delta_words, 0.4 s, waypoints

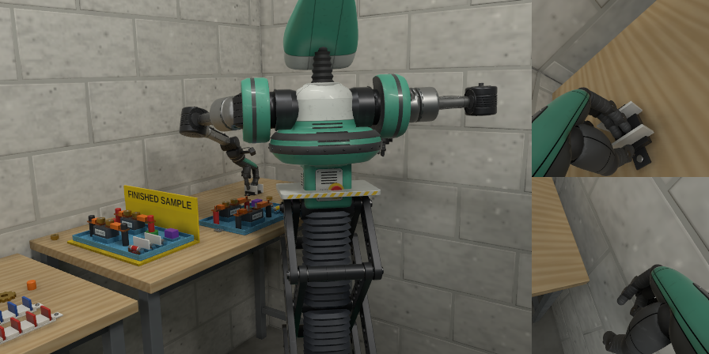R 443 311 1941, 0 100 0, -5 0 100, 24, tips 15 20 124, 15 74 126, 7 44 74, -10 40 66, -22 39 59. L -78 465 2075, 0 100 1, -61 1 -79, 15, tips 15 -32 124, 23 -61 125, 6 -62 125, -10 -40 66, -21 -39 60. Base. Camera 502, -1 20 98, 100 3 0

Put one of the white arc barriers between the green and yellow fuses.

R right 0t500500500i500500500m500500500r500500500l501500499 L right 0 close 15t500492500i500509500m500508500r500500501l501500500 B500500500
